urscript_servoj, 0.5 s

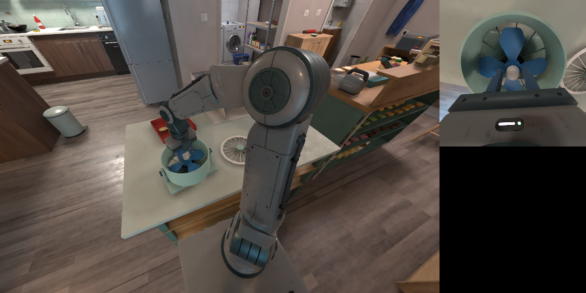R joints 45 13 67 119 -15 56 -172, 433 100 118, 1 0 -100, 37 -93 1, 44. Torso joints 387. Base. Head -22 46. Camera -2 120 599, 64 -26 -72, -38 -93 0
servoj([0.7839, 0.2315, 1.1733, 2.0807, -0.2640, 0.9790, -2.9968])
rq_move(153)
set_torso([0.387])
set_base([0.000, 0.000, 0.0000])
set_head([-0.3885, 0.8047])

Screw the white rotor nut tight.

servoj([0.7848, 0.2290, 1.1737, 2.0802, -0.2618, 0.9807, -2.9987])
rq_move(254)
set_base([0.000, 0.000, -0.0001])
